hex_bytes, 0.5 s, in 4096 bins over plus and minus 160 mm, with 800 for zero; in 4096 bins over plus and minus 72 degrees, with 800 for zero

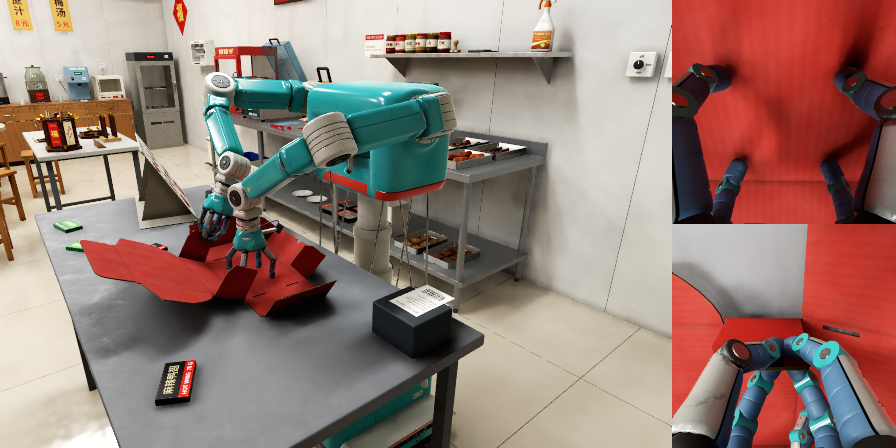R -364 472 1160, -38 88 -28, 92 33 -20, 2, tips 0 -7 123, 6 0 123, 0 9 122, -9 0 122. L -225 532 1057, -1 100 0, 99 1 -16, 93, tips 0 53 123, 55 0 123, 0 -53 123, -54 0 123. Base. Camera 547, 0 35 94, 100 1 0

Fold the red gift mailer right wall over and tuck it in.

93B94681F78C8667FEFFF8008008008008008008008008008008008008018027F680080080041D8008008007F48007FC800800800800800800800800800
